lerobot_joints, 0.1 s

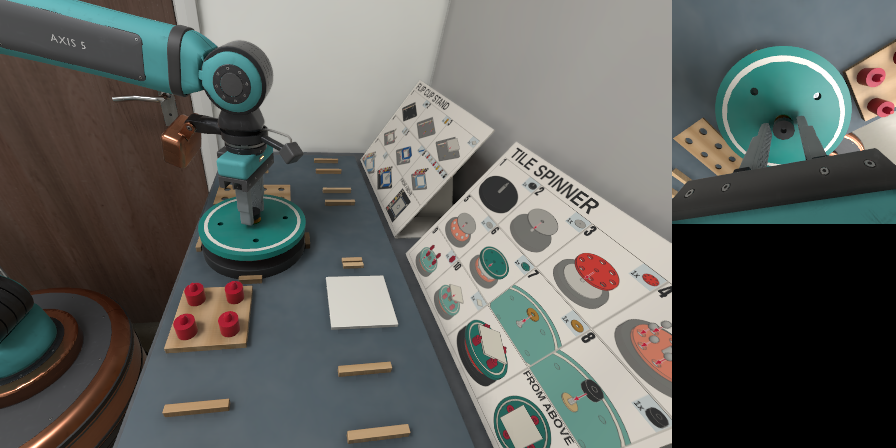R joints 26 4 95 0 80 -167, 633 -287 96, 0 -1 -100, -64 -77 1, 37. Base. Camera 526 -763 422, 41 69 -59, 88 -46 7
{"j1.pos": 26.5, "j2.pos": 4.3, "j3.pos": 95.4, "j4.pos": -0.4, "j5.pos": 80.2, "j6.pos": -166.9, "grip.pos": 33, "forward.pos": 0.0, "left.pos": 0.0, "turn_left.pos": 0.0}

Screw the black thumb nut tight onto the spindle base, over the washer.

{"j1.pos": 26.5, "j2.pos": 4.3, "j3.pos": 95.4, "j4.pos": -0.3, "j5.pos": 80.3, "j6.pos": -155.4, "grip.pos": 21, "forward.pos": 0.0, "left.pos": 0.2, "turn_left.pos": 0.0}
